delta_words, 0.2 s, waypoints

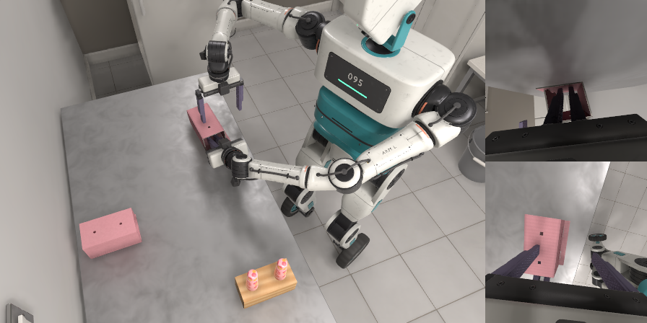R -75 943 908, 0 100 0, 90 0 44, 128. L -106 1009 838, -40 46 79, -89 0 -45, 14. Base. Camera 1027, 0 81 59, 100 0 0

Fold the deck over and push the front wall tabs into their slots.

R left 1 down 4 away 1 tipright 1 L right 2 down 27 near 5 tipnear 3 ccw 1 tipright 2
